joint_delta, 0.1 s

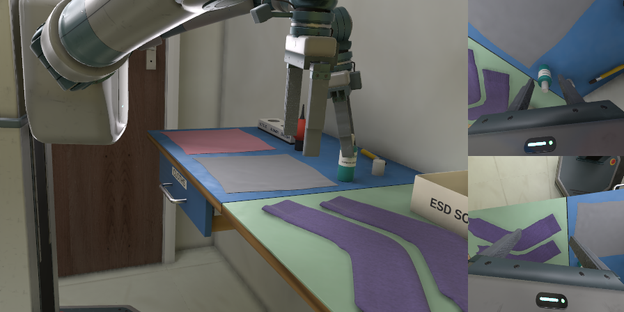R joints 127 61 -110 128 -69 90 -116, 447 -331 961, 0 0 -100, 0 100 0, 128. L joints 111 4 -108 93 -83 66 -117, 616 -125 894, 23 -10 -97, 41 91 0, 64. Torso joints 569. Base. Camera 234 -1080 1139, 13 95 -27, 99 -12 6

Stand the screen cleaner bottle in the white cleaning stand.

R502500501500502501500500 L490494482499488479508500 T498 B500500500
